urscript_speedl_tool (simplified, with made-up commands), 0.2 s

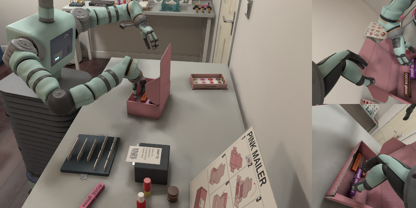R -67 638 1023, 1 100 1, 45 -1 89, 44, tips 13 5 105, 17 61 105, 3 61 105. L -13 464 1145, 31 93 -22, -50 35 79, 37, tips 13 -10 105, 18 -60 105, 3 -60 105. Base. Camera 726, 1 56 83, 100 -1 0

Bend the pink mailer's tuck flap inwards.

right: speedl(in_tool([0.006, 0.001, 0.195, 0.04, 0.03, 0.00]), a=5)
right: rq_move(130)
right: set_thumb([0.000, 0.000, 0.000])
right: set_index([0.000, -0.015, 0.000])
right: set_middle([0.000, -0.015, 0.000])
left: speedl(in_tool([-0.004, -0.076, -0.053, -0.11, -0.09, -0.64]), a=5)
left: rq_move(153)
left: set_thumb([0.000, -0.029, 0.000])
left: set_index([0.000, 0.000, 0.000])
left: set_middle([0.000, 0.000, 0.000])
set_base([0.000, 0.000, 0.00])
